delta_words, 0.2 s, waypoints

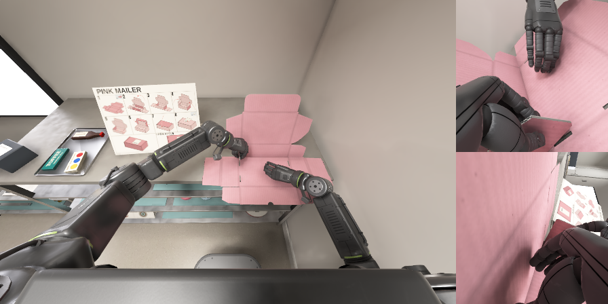R 205 581 357, -1 61 79, -100 -6 4, 46, tips 9 11 104, 13 70 105, 3 70 105, -10 71 102, -23 73 92. L 54 539 398, 6 99 14, -99 7 -8, 0, tips 10 -30 104, 18 -40 104, 3 -42 104, -10 -44 102, -23 -45 91. Base. Head 0 52. Camera 1452, 0 78 62, 100 0 0

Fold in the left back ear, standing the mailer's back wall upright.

R right 1 down 7 tipnear 1 cw 1 tipright 1 open 2t504497500i504499500m500500500r500500500 L right 12 down 9 near 13 tipnear 5 ccw 3 tipleft 1t505482493i499507497m500504498r501503499l499501500 B499500500
